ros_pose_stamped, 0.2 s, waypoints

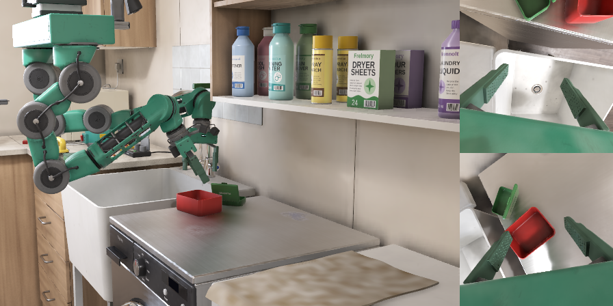R 347 -315 978, 47 -9 -88, -25 -97 -4, 104. L 461 -81 953, -13 -16 -98, -99 9 12, 104. Base. Camera -456 -1921 1333, 49 86 -16, 87 -49 0
right_pose: {position: {x: 0.3470, y: -0.3152, z: 0.9779}, orientation: {x: 0.960, y: -0.127, z: 0.249, w: 0.014}}
right_gripper: {position: 0.1040}
left_pose: {position: {x: 0.4610, y: -0.0812, z: 0.9529}, orientation: {x: 0.676, y: -0.730, z: 0.015, w: 0.103}}
left_gripper: {position: 0.1040}
base: {forward: 0.0000, left: 0.0000, turn_left: 0.000}

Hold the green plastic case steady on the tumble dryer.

right_pose: {position: {x: 0.3469, y: -0.3155, z: 0.9780}, orientation: {x: 0.960, y: -0.127, z: 0.249, w: 0.015}}
left_pose: {position: {x: 0.4610, y: -0.0812, z: 0.9533}, orientation: {x: 0.675, y: -0.730, z: 0.015, w: 0.103}}
base: {forward: 0.0000, left: -0.0001, turn_left: 0.000}
